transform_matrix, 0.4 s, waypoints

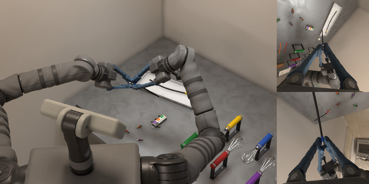R 620 -150 261, 15 76 -63, -91 -14 -39, 10. L 607 -123 280, 39 -64 -67, 75 -20 63, 8. Camera -781 -170 1515, 73 0 -68, -3 -100 -4
right matrix: 0.386 -0.911 0.146 0.620 -0.630 -0.145 0.763 -0.150 -0.673 -0.387 -0.630 0.261; gripper: 0.010
left matrix: 0.532 0.753 0.386 0.607 0.745 -0.201 -0.636 -0.123 -0.401 0.626 -0.668 0.280; gripper: 0.008

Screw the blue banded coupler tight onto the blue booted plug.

right matrix: 0.387 -0.910 0.146 0.620 -0.630 -0.145 0.763 -0.150 -0.673 -0.387 -0.630 0.261; gripper: 0.000
left matrix: 0.912 -0.136 0.387 0.607 0.160 -0.751 -0.641 -0.123 0.378 0.647 -0.663 0.280; gripper: 0.000
